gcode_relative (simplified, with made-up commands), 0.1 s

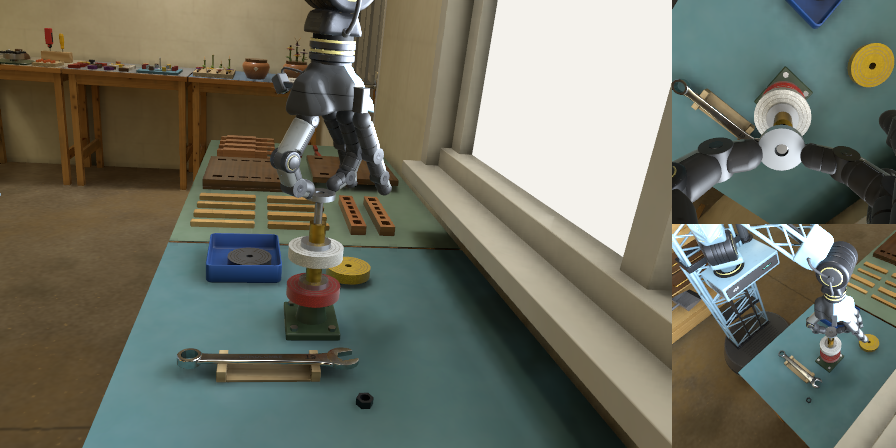R 702 1 213, -1 0 -100, 77 64 0, 32, tips 0 -31 159, 30 96 176, 0 25 161, -30 105 172. Camera 617 -749 441, 14 93 -34, 99 -12 8

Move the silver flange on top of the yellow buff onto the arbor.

G91 G1 X0.1 Y0.7 Z-1.6 A0.0 B0.0 C0.0 S17.0
